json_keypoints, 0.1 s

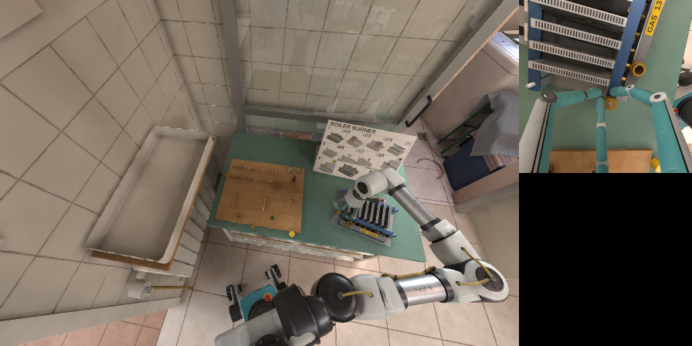R 311 -526 65, 0 0 -100, -48 88 0, 14, tips 0 -15 200, 14 7 200, -10 -4 197. Base. Camera 156 -39 992, 47 -18 -86, -36 -93 -1
{"arm": {"points": [310.8, -526.1, 185.2, 319.2, -541.0, 65.2, 302.8, -511.0, 65.2], "thumb": [0.0, -14.8, 199.5], "index": [13.6, 7.1, 200.3], "middle": [-9.7, -3.7, 197.3]}, "base": [0.0, 0.0, 0.000]}

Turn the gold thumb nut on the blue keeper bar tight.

{"arm": {"points": [309.4, -523.0, 189.5, 321.1, -543.5, 69.4, 297.6, -501.1, 69.6], "thumb": [0.0, -14.6, 199.9], "index": [13.6, 7.1, 199.2], "middle": [-22.7, 22.3, 203.3]}}
